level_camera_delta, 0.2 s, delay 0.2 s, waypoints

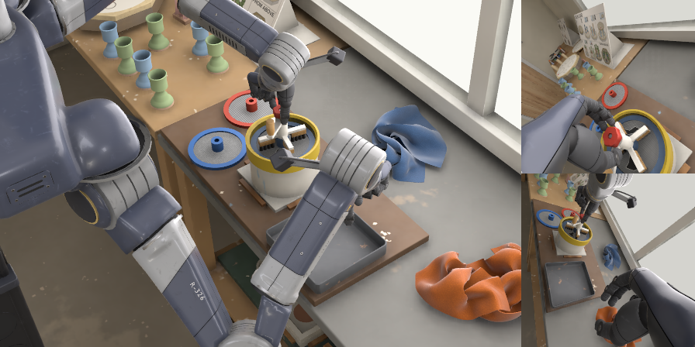R 83 954 899, 0 100 0, 22 0 98, 28, tips 15 25 124, 23 68 125, 6 68 125, -10 40 66, -21 39 60. L -25 1047 1256, 0 100 0, 25 0 -97, 35, tips 15 -21 124, 24 -71 126, 7 -71 125, -10 -40 60, -22 -40 55. Base. Camera 1253, -4 70 72, 100 6 0

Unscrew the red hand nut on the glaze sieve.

R500500500500500500501t500500500i500500500m500500500r500500500l500500500 L499500500500602500501t500500500i500500500m500500500r500500504l500500503 B500500500
